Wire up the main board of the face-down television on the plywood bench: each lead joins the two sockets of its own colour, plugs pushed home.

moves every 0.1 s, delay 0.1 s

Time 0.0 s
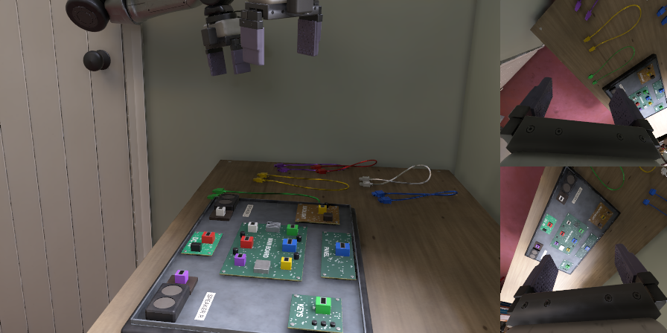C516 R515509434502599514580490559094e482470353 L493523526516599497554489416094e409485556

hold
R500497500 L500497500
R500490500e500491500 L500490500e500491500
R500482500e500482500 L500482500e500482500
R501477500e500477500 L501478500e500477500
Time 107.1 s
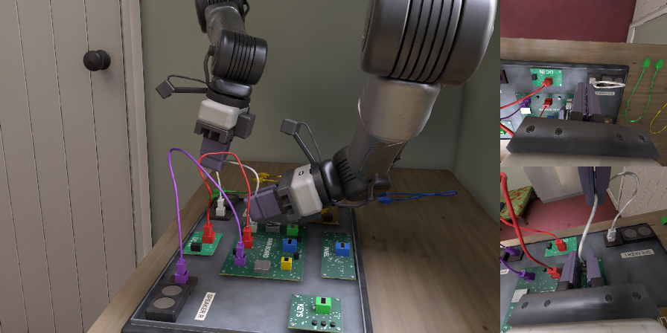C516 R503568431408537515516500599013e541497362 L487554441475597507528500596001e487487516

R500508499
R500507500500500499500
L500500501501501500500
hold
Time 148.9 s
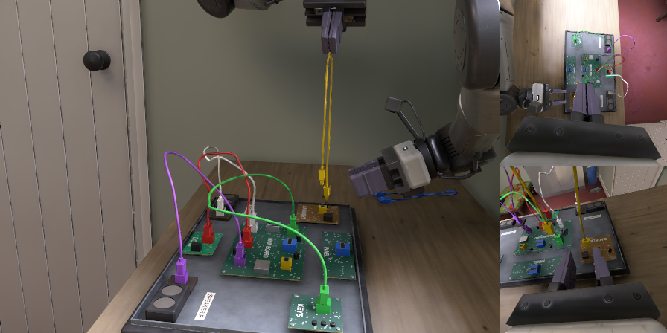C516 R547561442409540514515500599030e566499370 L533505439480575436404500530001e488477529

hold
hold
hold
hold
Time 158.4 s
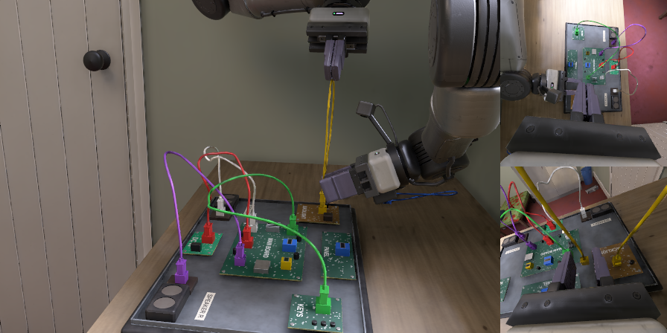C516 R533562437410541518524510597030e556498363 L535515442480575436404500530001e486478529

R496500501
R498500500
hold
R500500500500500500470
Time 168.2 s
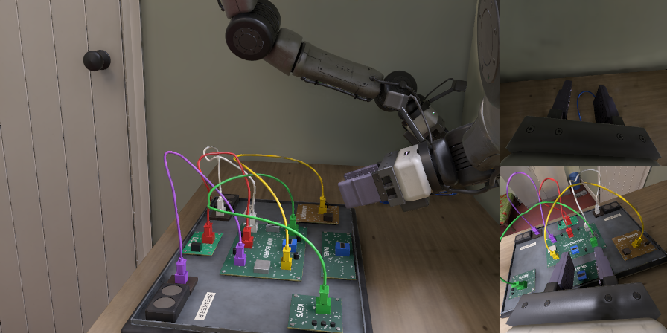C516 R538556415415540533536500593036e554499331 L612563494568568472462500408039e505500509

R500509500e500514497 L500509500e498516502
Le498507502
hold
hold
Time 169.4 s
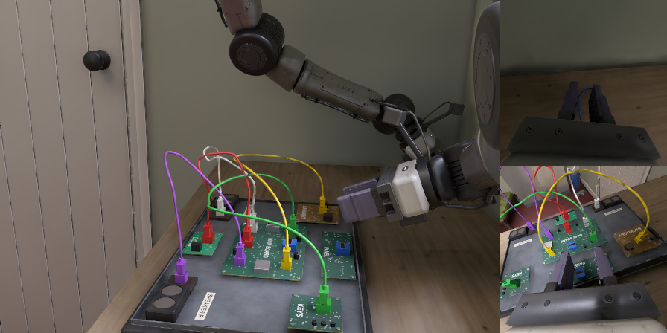C516 R538560415415540533536500593036e554505330 L612575494568568472462500408021e508506507

L500515500
L500509500
L500504500
hold
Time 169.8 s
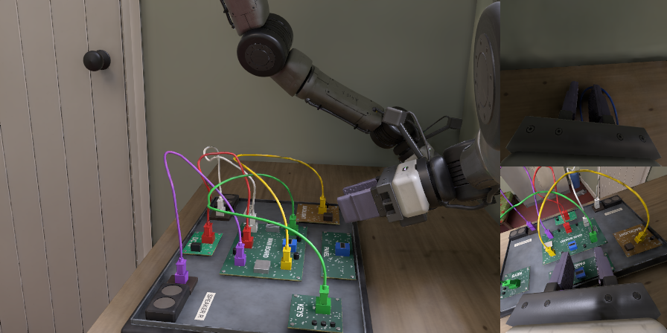C516 R538560415415540533536500593036e554505331 L612581494568568472462500407021e511506503

hold
L500502500500500500479
hold
R500500500
hold
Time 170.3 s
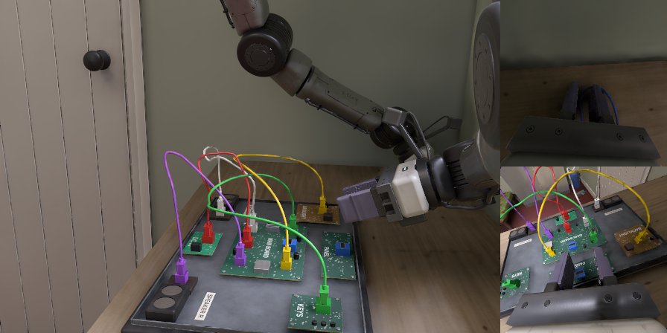C516 R538560415415540533536500593036e554505331 L612581494568568472462500408018e511506503

hold
hold
hold
hold
R500500500500498500500 L500497498
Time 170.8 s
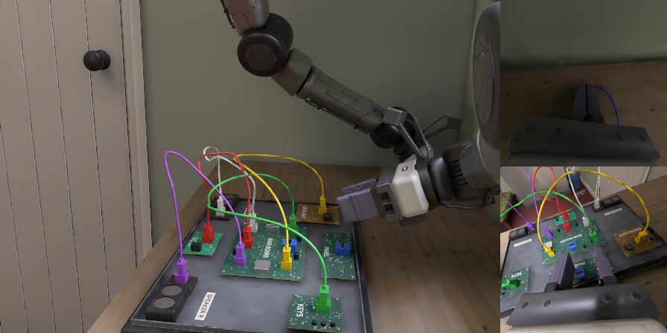C516 R538560415415540533536500593036e554505331 L612581495568568472462500407001e511506503

R500501501500496500500 L500489498
R501501503500494500500 L498475499500502500500
R501500504500491501500 L495464500500505500500
R501500505500490501500 L491456498500509500500
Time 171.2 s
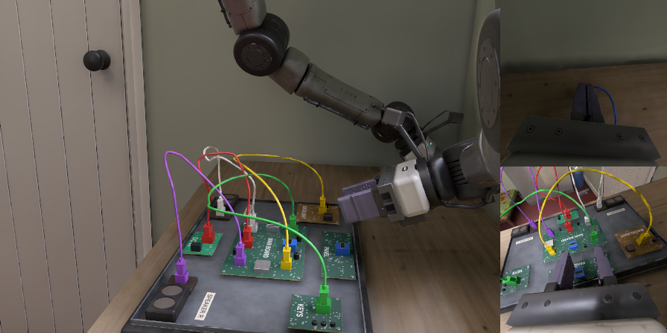C516 R538561416413540529531500595036e556506332 L612576494567568472461500408001e508506507

R501501504500490500500 L489451496500513500500
R501501503500492500500 L486449495500515500500
R500500502500495500500 L484449495499517500500
R500500501 L483449495499518500500
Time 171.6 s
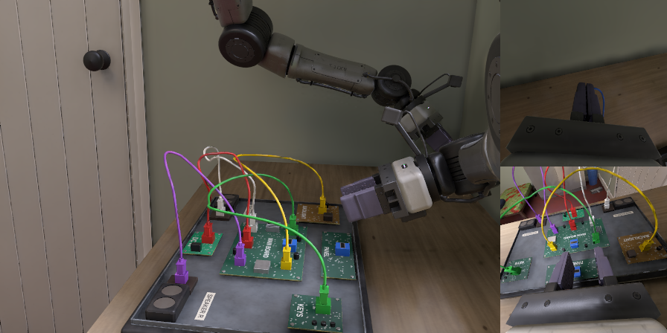C516 R539561417410540517518500598036e561509338 L607556492562568461447501415001e500502519

R500500500500499500500 L483450495499518500500
L482451493500518500500
L481454491500518500500
L476461485499518500500
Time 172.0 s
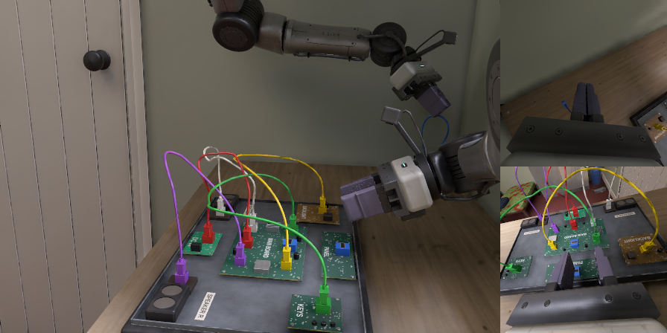C516 R539561418409539514516500599036e562509338 L600535490550569447427500432000e497494531

L471468479499519500500
L466477472499519500500
L463483467499519500500
L461487464500519500500
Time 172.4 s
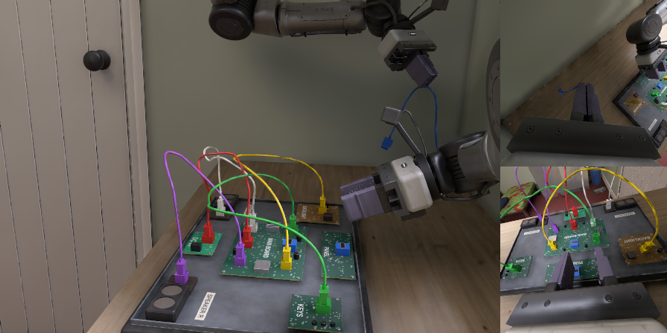C516 R539561418409539515516500599036e562509338 L588521482534568436412500453000e494489536

L460487463500519500500
L460488464499519500500
L460488465499519500500
L460489464500519501500
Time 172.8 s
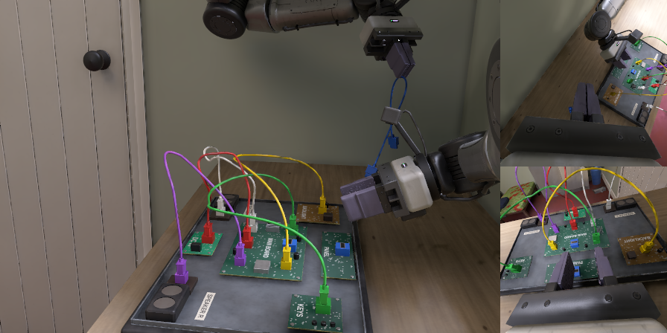C516 R539561418409539515516500599036e562509338 L573516468518569430403501475000e491488537

L461489464500519501500
L461492463499519500500
L462495463499519500500
L462497463500519500500
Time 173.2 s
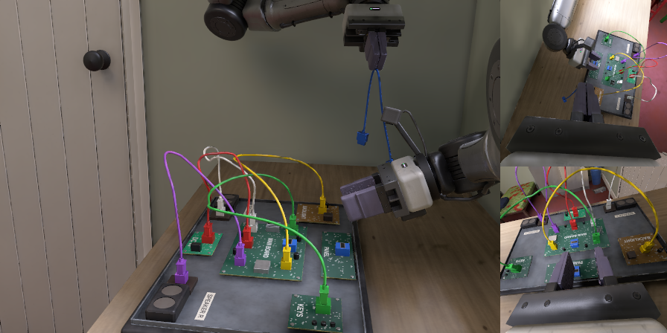C516 R539561418409539515516500599036e562509338 L554511451496568427400500506000e493489536

R500500500 L463499464500518500500
L465501464500518500500
L468502466500517501500
L473504469500515501500
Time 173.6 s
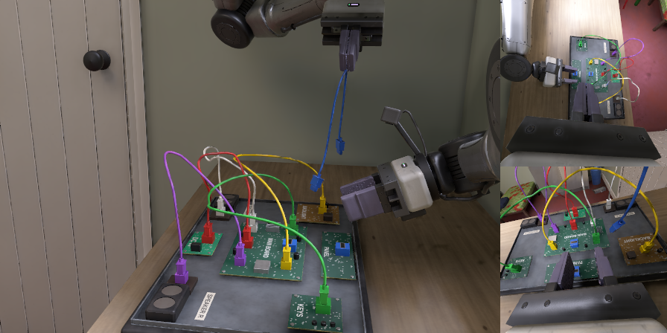C516 R538561418409539515516500599036e562509339 L538511436477569431405501532000e498494530

L479506473500513500500
L485508478500510500500
L490508483500508500500
L494506488500505500500
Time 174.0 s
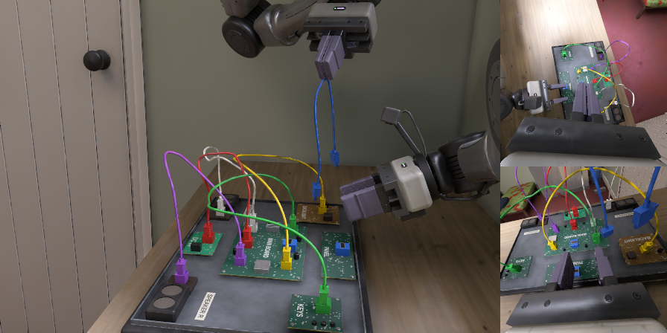C516 R538561418409539514516500599036e562509339 L529513424464568437413500550000e505498522

L497504492499503500500
L498502497
hold
L500500500
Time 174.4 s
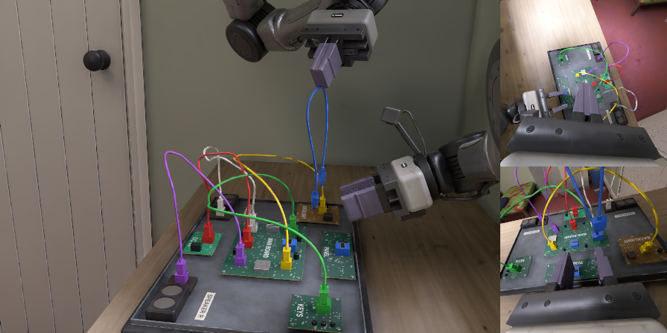C516 R539561418409539515516500599036e562509339 L527515420460568438416500555000e506500519

hold
hold
hold
hold
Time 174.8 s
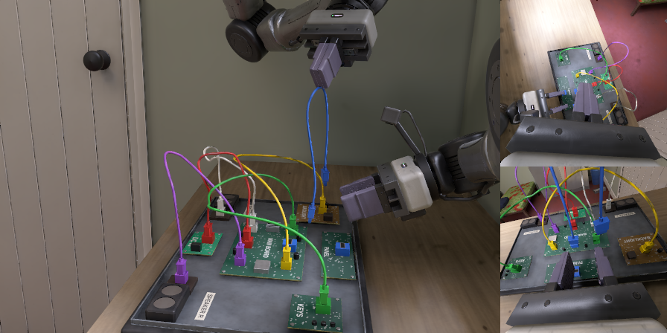C516 R539561418409539515516500599036e562509338 L527515420460568438416500554000e506500519

hold
hold
hold
hold
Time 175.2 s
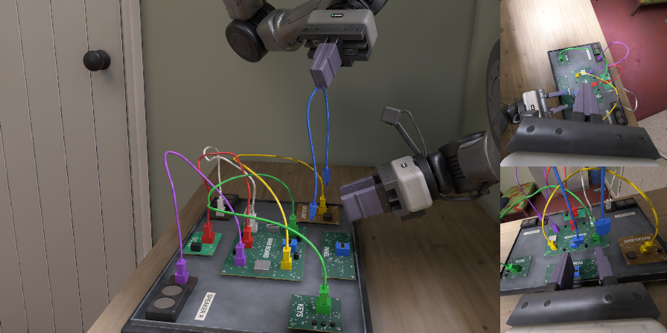C516 R538561418409539515516500599036e562509338 L527515420460568438416500554000e506500519

hold
hold
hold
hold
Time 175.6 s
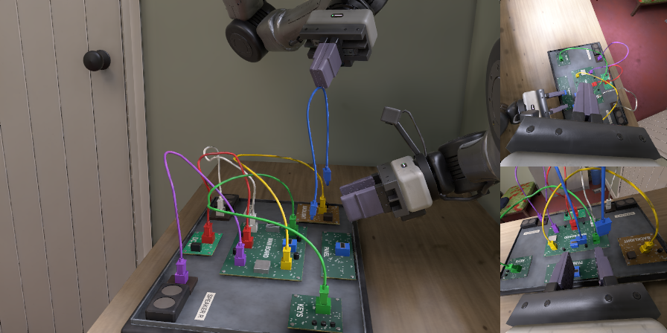C516 R539561418409539515516500599036e562509338 L527515420460568438416500554000e506500519

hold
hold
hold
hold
